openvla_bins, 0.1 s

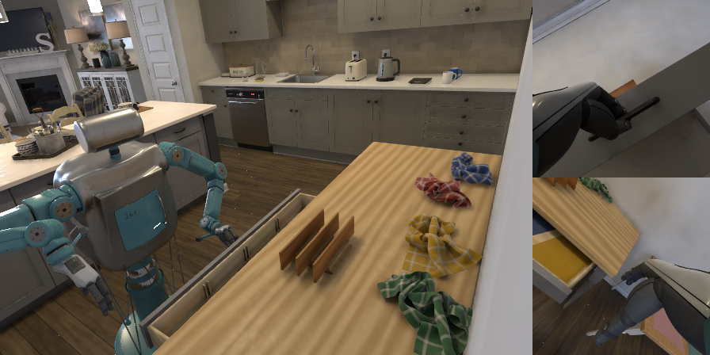R -457 329 908, 11 90 43, 81 17 -56, 96, tips 15 -12 123, 21 106 124, 4 106 125. L -130 292 1401, 55 72 -43, -35 66 66, 0, tips 16 -41 123, 22 -52 125, 5 -47 122. Base. Camera 1616, -11 -90 -43

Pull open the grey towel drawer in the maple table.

128 128 128 128 128 128 255 128 128 128 128 128 128 128 128 128 121 127 132 128 128 128 0 128 128 128 128 128 128 128 128 128 128 128 128
